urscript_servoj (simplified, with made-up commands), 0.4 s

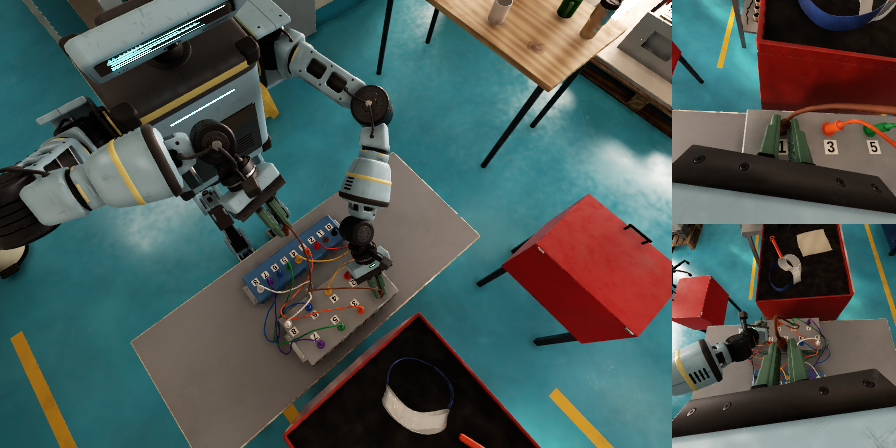R joints 138 23 -100 109 85 -74 77, 466 -36 491, 66 10 -75, 18 -98 2, 11. L joints 98 18 -121 74 -134 38 -99, 658 111 145, 69 -11 -71, -17 -99 -1, 11. Torso joints 514. Base. Camera 735 -133 1149, -29 26 -92, 63 77 2
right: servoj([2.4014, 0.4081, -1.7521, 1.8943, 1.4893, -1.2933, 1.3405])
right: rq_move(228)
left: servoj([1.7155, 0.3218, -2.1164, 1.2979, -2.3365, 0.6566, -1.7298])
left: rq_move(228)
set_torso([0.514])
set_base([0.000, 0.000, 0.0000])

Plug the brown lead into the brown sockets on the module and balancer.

right: servoj([2.4872, 0.3412, -1.7470, 1.9411, 1.4532, -1.3463, 1.5246])
right: rq_move(254)
left: servoj([1.7195, 0.3168, -2.1205, 1.2908, -2.3127, 0.6544, -1.7479])
left: rq_move(255)
set_torso([0.513])
